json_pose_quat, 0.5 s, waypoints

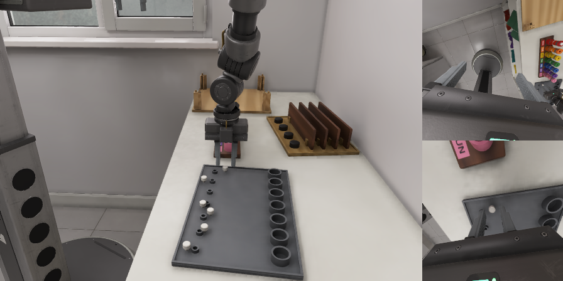R 211 -535 43, 0 0 -100, 47 -88 0, 31. L 457 10 418, 0 0 -100, 0 -100 0, 110. Camera -478 -911 473, 77 47 -42, 52 -85 0
{"right": {"position": [0.211, -0.535, 0.043], "rotation": [0.000, -0.970, -0.242, 0.000], "gripper": 0.031}, "left": {"position": [0.457, 0.010, 0.418], "rotation": [0.000, -1.000, 0.000, 0.000], "gripper": 0.110}}

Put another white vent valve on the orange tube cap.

{"right": {"position": [0.212, -0.535, 0.030], "gripper": 0.030}}
